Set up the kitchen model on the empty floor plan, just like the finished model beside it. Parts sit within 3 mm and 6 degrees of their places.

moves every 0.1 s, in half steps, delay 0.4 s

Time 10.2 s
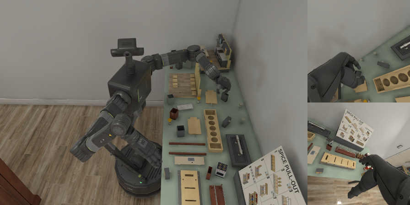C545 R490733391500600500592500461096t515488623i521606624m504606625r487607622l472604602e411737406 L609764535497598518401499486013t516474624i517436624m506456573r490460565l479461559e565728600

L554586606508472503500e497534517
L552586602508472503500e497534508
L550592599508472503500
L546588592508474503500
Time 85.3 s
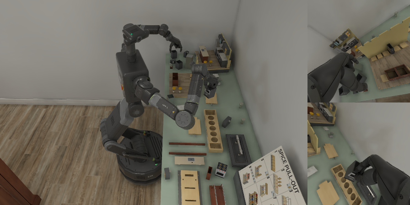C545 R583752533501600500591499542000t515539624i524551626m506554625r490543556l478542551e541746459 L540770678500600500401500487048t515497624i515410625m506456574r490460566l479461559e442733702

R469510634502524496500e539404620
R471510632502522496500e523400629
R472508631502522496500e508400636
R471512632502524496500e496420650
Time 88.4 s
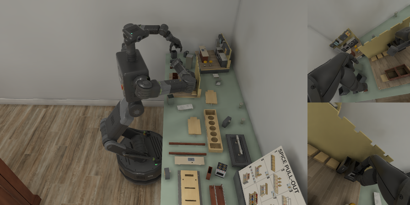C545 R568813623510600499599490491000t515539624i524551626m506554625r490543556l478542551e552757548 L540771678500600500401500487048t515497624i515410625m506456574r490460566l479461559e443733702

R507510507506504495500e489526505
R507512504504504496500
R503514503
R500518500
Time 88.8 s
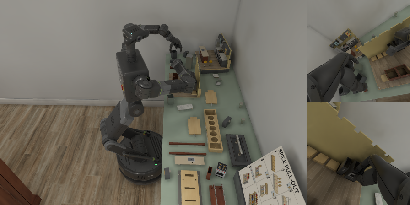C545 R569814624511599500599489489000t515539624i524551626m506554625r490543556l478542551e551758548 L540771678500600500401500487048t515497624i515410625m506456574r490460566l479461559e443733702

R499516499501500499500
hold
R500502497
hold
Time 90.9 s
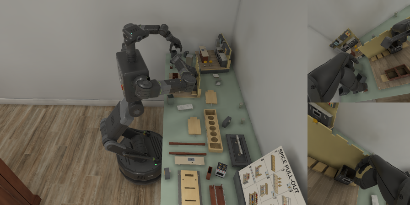C545 R571799625514599503598486487023t515528624i524567625m506565625r490541560l478540554e552756549 L540771678500600500401500487048t515497624i515410625m506456574r490460566l479461559e443733702

R523472368497480506500r500500502e525486352
R522480366497478506500r500500502l500500501e511490352
R521478368497478506500e497492343
R522480366497478506500r500499501e482492341
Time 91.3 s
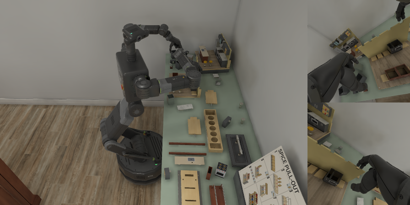C545 R573781612512599504599488495061t515509624i524585625m506584625r490541563l479539558e559738537 L540771678500600500401500487048t515497624i515410625m506456574r490460566l479461559e443733702

R522480366497478506500r500499501e468502343
R522480369498480504500
R521482365497480506500
R522478366498478504500
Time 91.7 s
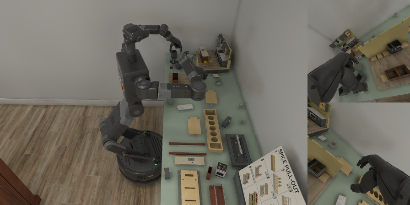C545 R578777586508600503599492510063t515508625i524585625m506586625r490541565l479539559e562736507 L540771678500600500401500487048t515497624i515410625m506456574r490460566l479461559e442733702

R523482368497478506500
R523484368496478504500
R520486373496480504500e411492408
R519490386497482503500
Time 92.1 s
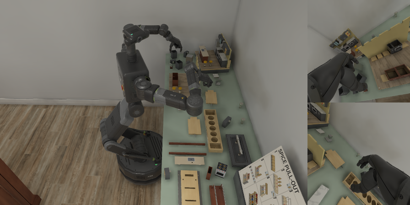C545 R582774560504600503597495524063t515508625i524585625m506586625r490540566l479538559e553737477 L540771678500600500401500487048t515497624i515410625m506456574r490460566l479461559e442734702

R517492404499484501500
R513498427499488501500
R510496449499492501500
R505498473
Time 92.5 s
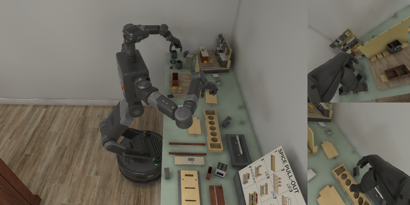C545 R586771534501600501592499538063t515508625i524585625m506586625r490540566l479538559e536737454 L540770678500600500401500487048t515497624i515410625m506456574r490460566l479461559e442734702

R503498492499498501500
R500498500
hold
hold
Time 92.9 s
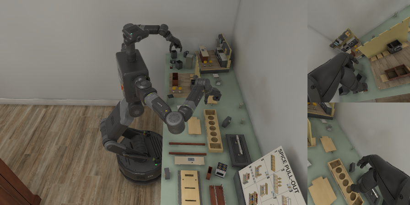C545 R589770521500600501589500545063t515508625i524585625m506586625r490540566l479538559e524736445 L540770678500600500401500487048t515497624i515410625m506456574r490460566l479461559e442733702

hold
R500500500
R501502501
hold
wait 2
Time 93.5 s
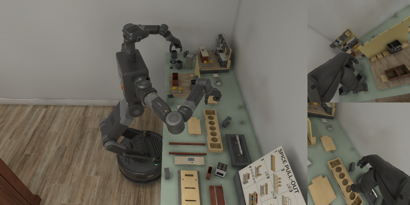C545 R589770520500600500589500545063t515508625i524585625m506586625r490540566l479538559e524736445 L540770678500600500401500487048t515497624i515410625m506456574r490460566l479461559e442733702

B500499499
B499493493
R500498500 B497481480
B494467466
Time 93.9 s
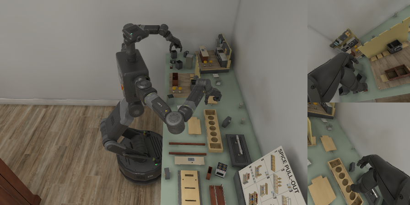C545 R589771520500600500589500545063t515508625i524585625m506586625r490540566l479538559e524737445 L540770678500600500401500487048t515497624i515410625m506456574r490460566l479461559e442733702

B491456454
B489447446
B487443441
B487443442
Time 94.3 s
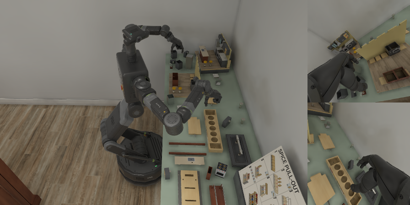C545 R588770513500600499591501542063t515508625i524585625m506586625r490540566l479539559e522736440 L544771672500600499400500491048t515497624i515410625m506456574r490460566l479461559e446733699

B489448446
B491454452
B493465463
B495478477
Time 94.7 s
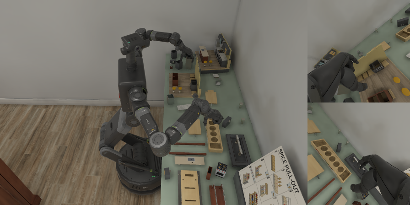C545 R579771468499600500596500527063t515508625i524585625m506586625r490540566l479539559e503737411 L561770632500600500400500507048t515497624i515410625m506456574r490460566l479461559e468733679

B498490489
B501491490
B504481479
B506467463
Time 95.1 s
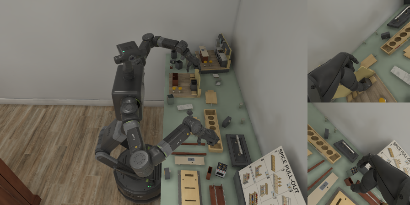C545 R568771437500600501599500516063t515508625i524585625m506586625r490540566l479539559e483736387 L569770602500600500402500519048t515497624i515410625m506456574r490460566l479461559e484733657

B507455450
B507446442
B507442438
B507443438
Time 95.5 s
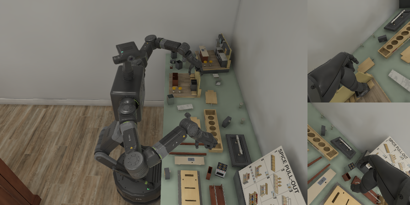C545 R564769431500600499599500512063t515508625i524585625m506586625r490540566l479539559e477736380 L572771595500600499403500522048t515497624i515410625m506456574r490460566l479461559e490733650

B506449443
B505457452
B504468464
B503480478
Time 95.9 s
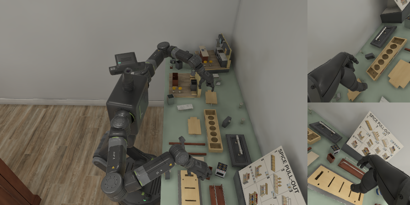C545 R547771385500600501600501493063t515508625i524585625m506586625r490540566l479539559e455737358 L586770545500600500408500540048t515497624i515410625m506456574r490460566l479461559e513733622

hold
hold
hold
hold
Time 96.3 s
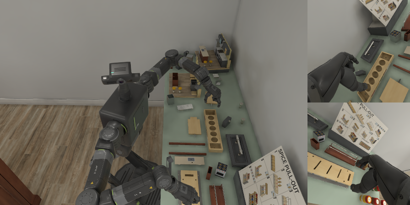C545 R530771358500600501598500480063t515508625i524585625m506586625r490540566l479539559e434736341 L589770512500600500414500552048t515497624i515410625m506456574r490460566l479461559e528733594

R497502494500500500500
hold
hold
hold
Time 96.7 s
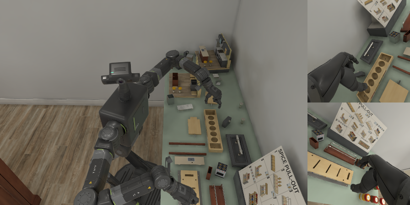C545 R530770359500600500598500480063t515508625i524585625m506586625r490540566l479539559e432736339 L590771513500600500415500552048t515497624i515410625m506456574r490460566l479461559e529733592

hold
L502500476503498497500
L504500446509498495500
L505506407514496492500
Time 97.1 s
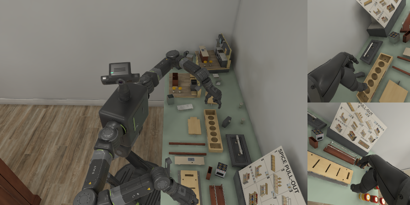C545 R530771358500600500598500480063t515508625i524585625m506586625r490540566l479539559e432737340 L590770511500600500415500552048t515497624i515410625m506456574r490460566l479461559e529733592

L507516386517494492500
L508534371519494491500e598482382
L509546373519494488500e590486371
L509552376519494488500
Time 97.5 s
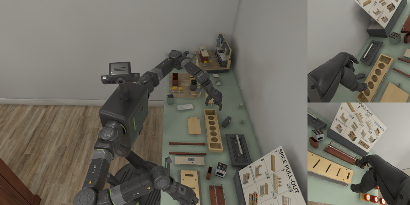C545 R530770358500600500598500480063t515508625i524585625m506586625r490540566l479539559e432737339 L590771505502600503414500551048t515497624i515410625m506456574r490460566l479461559e533732588

L508554377517494489500
L506554379519494491500
L505556377519496491500e537516341
L506558379517496489500e521520342
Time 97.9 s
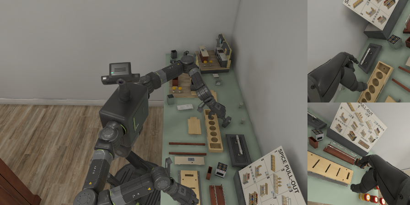C545 R530771358500600500598500480063t515508625i524585625m506586625r490540566l479539559e432737339 L592776484507599515412499548048t515497624i515410625m506456574r490460566l479461559e551729567

L506562384517496489500e504524344
L506570390517496489500
L507572400516496491500
L504574417513496493500
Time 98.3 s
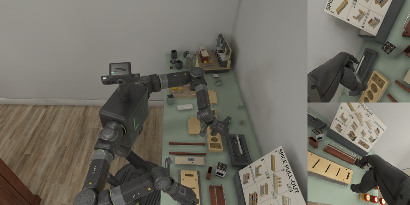C545 R530771358500600500598500480063t515508625i524585625m506586625r490540566l479539559e432737339 L594789457513595529410499544048t515497624i515410625m506456574r490460566l479461559e563731536

L505564432509498495500
L504546452507498496500
L504532469
L500516486503500497500
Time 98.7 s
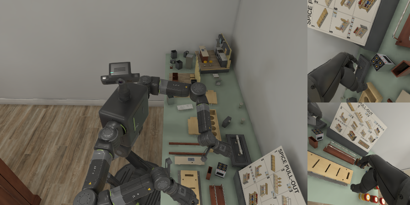C545 R530771357500600500598500480063t515508625i524585625m506586625r490540566l479539559e432736339 L596803435518589541409499541048t515497624i515410625m506456574r490460566l479461559e561738506

L502506496
hold
hold
L497498503
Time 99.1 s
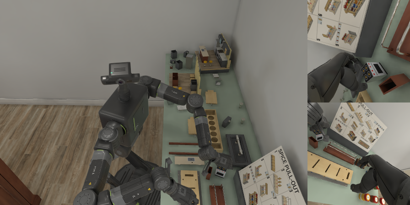C545 R530771358500600500598500480063t515508625i524585625m506586625r490540566l479539559e432736339 L597812426519587546408499539048t515497624i515410625m506456574r490460566l479461559e555746491

hold
hold
hold
hold
hold
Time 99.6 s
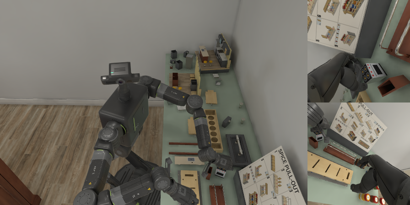C545 R530771358500600500598500480063t515508625i524585625m506586625r490540566l479539559e432736339 L597812426520587546408500540048t515497624i515410625m506456574r490460566l479461559e555747489

hold
L494508508
L491520511497502500500t500498500i500502500
L491528511t500492500i500508500
L497524506t500488500i500512500
Lt500498500i500502500
L499504501t501491499i501508499m500500498r500500498l500500499
Lt501485498i501515498m500500497r500500497l501500497
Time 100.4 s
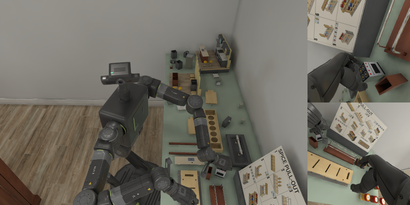C545 R530771358500600500598500480063t515508625i524585625m506586625r490540566l479539559e432736339 L596815427520587545408500540046t515495624i515411625m506456574r490460566l479461559e555748490

Lt501480497i502520497m500500497r500500497
Lm500500497r500500497l501499497
Lt501479497i502522497m500500497r500500497
Lm500500497r500500497l500500498
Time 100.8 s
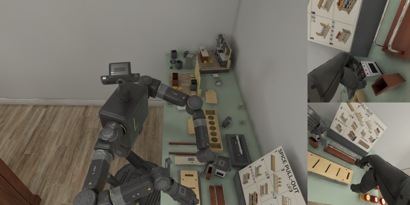C545 R530771358500600500598500480063t515508625i524585625m506586625r490540566l479539559e432736339 L596818427520587545409500540036t515488624i515419625m506456574r490460566l478461559e555750491

Lt502479497m500500497r500500497l500500498
Li502521496m500500497l500499498
L500486503m500500497r500499497l500499498e503486497
L500464503
L500434503i502520497m500499498l500499498
L498404504500502500500t501479497i502519497m500499498r499499499
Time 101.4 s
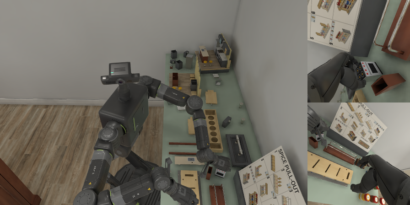C545 R530771358500600500598500480063t515508625i524585625m506586625r490540566l479539559e432736339 L596818427520587545409500540033t515487624i515421625m506456568r490460560l479460554e555750491

L495394513500518500500
L491400522500540500500e526432569
L488414531500558500500t501480497r500499499e527432593
L489426535500568500500
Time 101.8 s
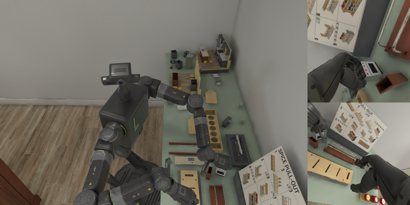C545 R530771358500600500598500480063t515508625i524585625m506586625r490540566l479539559e432737339 L596814427520587545409500540033t515487624i515421625m506456565r490459558l479459552e556746491

L488434536500570500500
L488436536500570500500
L488436536501570501500
L490436537499570501500
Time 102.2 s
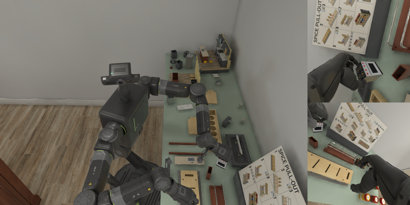C545 R530771358500600500598500480063t515508625i524585625m506586625r490540566l479539559e432736339 L595793430530587539420501560034t515487624i515421625m506455563r490458557l478459551e561733504

L490436537499570501500e487476597
L490438537499568501500e484478584
L493440534500564500500e483480569
L495452530500554500500
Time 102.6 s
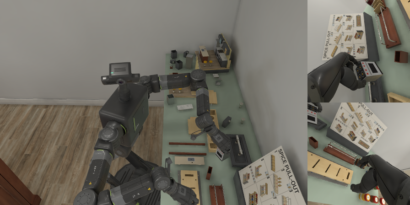C545 R530771358500600500598500480063t515508625i524585625m506586625r490540566l479539559e432736339 L593780436545587521457500591034t515487624i515421625m506455563r490458556l478459551e563726526

L498460521499542501500
L498472516499532501500
L497484511501520501500
L498492507
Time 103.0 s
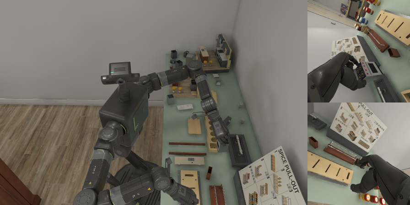C545 R530771358500600500598500480063t515508625i524585625m506586625r490540566l479539559e432736339 L591768442550587498503500600034t515487624i515421625m506455563r490458556l478459551e560722544

L498496504500502500500
hold
hold
B500501501
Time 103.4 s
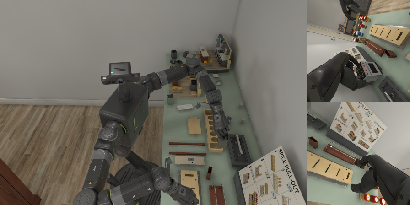C545 R530771358500600500598500480063t515508625i524585625m506586625r490540566l479539559e432736339 L591762444548587487526501597034t515487624i515421625m506455563r490458556l478459551e559722549

B499507507
B496519519
B492533532
B489546544
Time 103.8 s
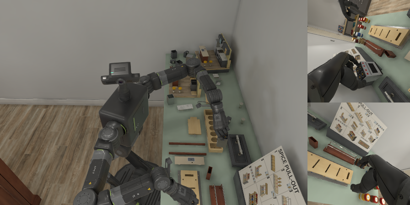C545 R530771358500600500598500480063t515508625i524585625m506586625r490540566l479539559e432736339 L591762445547587486527501596034t515487624i515421625m506455563r490458556l478459551e559723549

Lt500480497r500499500 B487555553
B485560559
B485560559
B485558556
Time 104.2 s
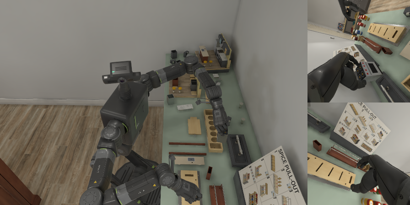C545 R536771367500600501599500485063t515508625i524585625m506586625r490540566l479539559e440736345 L593762456548587489522500598034t515487624i515421625m506455563r490458556l478459551e556723561

B487552550
B489543543
B493530531
B496516517
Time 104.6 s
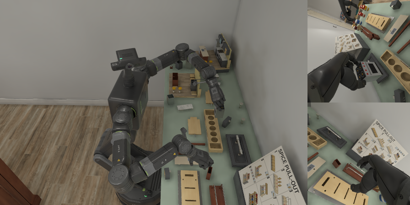C545 R556770409500600500600500501063t515508625i524585625m506586625r490540566l479539559e464736369 L597762507549587496506501600034t514487624i515421625m506455563r490457556l478459551e543723601

B500508508
B502512511
B504524524
B505539537
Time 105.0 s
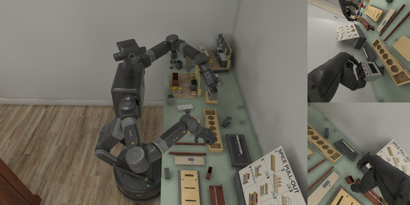C545 R565770439500600499599500513063t515508625i524585625m506586625r490540566l479539559e479736390 L594762541549587502494501600034t514487624i515421625m506455563r490457556l478459551e529723629

B506551548
B506559555
B506562559
B505561558
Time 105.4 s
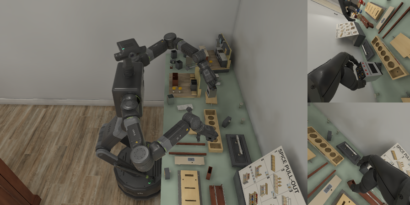C545 R569772447500600501598500518063t515508625i524585625m506586625r490540566l479539559e485736397 L593762550549587506489500599034t514487624i515421625m506455563r490457556l478459551e525722638

B505558556
B505550549
B505541540
B504531530
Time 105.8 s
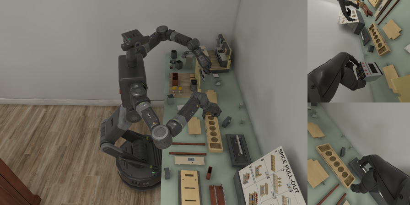C545 R583770493500600499594500533063t515508625i524585625m506586625r490540566l479539559e508736425 L591763599548587512474501596034t514487624i515421625m506455563r490457556l478459551e509723671

B502517516
hold
hold
hold
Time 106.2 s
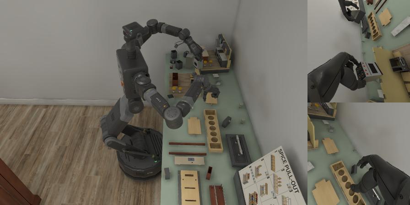C545 R588770532500600500589500546063t515508625i524585625m506586625r490540566l479539559e523736455 L581762638546587519460501592034t514487624i515421625m506455563r490457556l478459551e490722698

hold
L498500510500500500500
hold
hold
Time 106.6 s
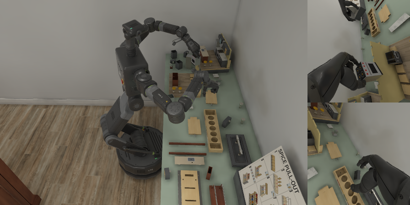C545 R588771539500600500587500548063t515508625i524585625m506586625r490540566l479539559e526736461 L578762645545587520458501591034t514487624i515421625m506455563r490457556l478459551e486722703

hold
hold
hold
hold
